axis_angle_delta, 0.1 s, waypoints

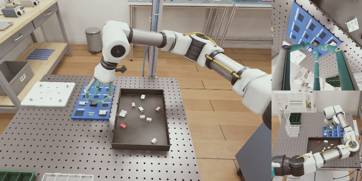R 648 -416 958, 39 -4 -92, -11 99 -9, 26, tips 0 -33 200, 11 6 200, -11 6 200. Base. Camera 452 94 1482, 3 -74 -67, -100 -4 1

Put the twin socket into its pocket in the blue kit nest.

position: -6.6 0.0 0.4; rotation: -0.53 0.05 0.85 39.0; gripper: 2.7; thumb: 0.0 0.0 0.0; index: -0.1 -0.1 0.0; middle: 0.1 -0.1 0.0
base: 0.0 0.0 0.0
